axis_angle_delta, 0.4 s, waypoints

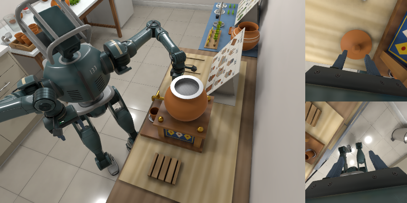R 320 -140 307, 0 1 -100, -1 -100 -1, 74. L 231 475 105, 0 0 -100, 59 -81 0, 52. Base. Camera 859 -34 955, -56 29 -78, 55 83 -9

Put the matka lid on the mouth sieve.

right position: 0.0 0.0 0.0
left position: 0.1 -0.1 -5.5; rotation: 0.71 0.69 0.11 0.3
base: 0.0 0.0 0.0
